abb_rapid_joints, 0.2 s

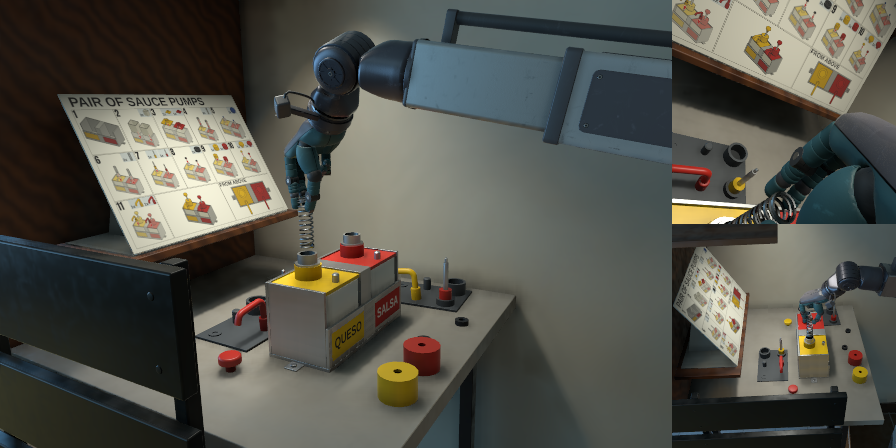R joints 4 101 143 -22 -69 35, 759 -104 247, 2 -2 -100, 79 -61 2, 16, tips 15 32 122, 24 62 123, 6 63 123, -8 28 65, -17 31 56. Torso joints 705. Base. Camera 385 603 388, 40 -89 -22, -91 -41 -3
MoveAbsJ [4.2,101.1,142.9,-21.7,-69.2,35.2], vmax, fine, tool0;
g_MoveTo 16.4;
Set_thumb [15.1,31.6,121.5];
Set_index [24.0,62.5,122.8];
Set_middle [5.7,63.5,122.6];
Set_ring [-8.2,28.2,64.9];
Set_little [-17.0,31.3,56.4];
Set_torso [705.1];
Set_base [0.0,0.0,0.0];

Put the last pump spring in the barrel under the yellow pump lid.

MoveAbsJ [4.1,100.6,139.0,-22.2,-68.1,35.8], vmax, fine, tool0;
g_MoveTo 1.7;
Set_thumb [17.0,45.7,116.4];
Set_index [22.0,54.4,121.0];
Set_middle [5.6,55.8,119.7];
Set_ring [-8.3,28.2,63.6];
Set_little [-16.4,31.1,57.8];
Set_base [0.1,0.0,0.0];
